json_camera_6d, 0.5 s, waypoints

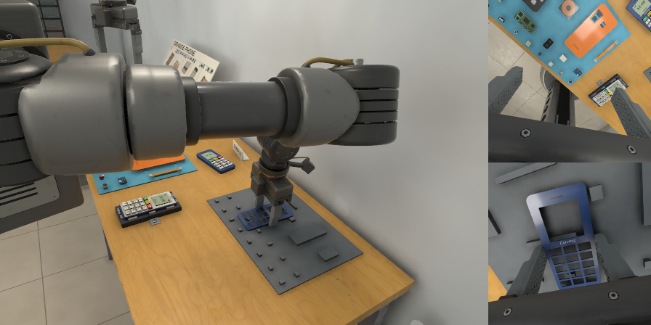R 55 121 810, -8 81 59, 45 55 -70, 60. L -323 -278 856, -6 86 51, 89 27 -36, 110. Base. Camera 1384, 5 -86 -51
{"right": {"position": [0.055, 0.121, 0.810], "rotation": [0.889, -0.210, 0.407, 0.451, 0.554, -0.700], "gripper": 0.060}, "left": {"position": [-0.323, -0.278, 0.856], "rotation": [0.450, -0.431, 0.782, 0.891, 0.271, -0.363], "gripper": 0.110}, "base": [0.000, 0.000, 0.000]}

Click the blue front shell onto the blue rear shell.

{"right": {"position": [0.054, 0.107, 0.801], "rotation": [0.889, -0.211, 0.406, 0.451, 0.555, -0.699], "gripper": 0.051}, "left": {"position": [-0.323, -0.278, 0.855], "rotation": [0.450, -0.431, 0.782, 0.891, 0.271, -0.363], "gripper": 0.110}, "base": [0.000, 0.000, 0.000]}
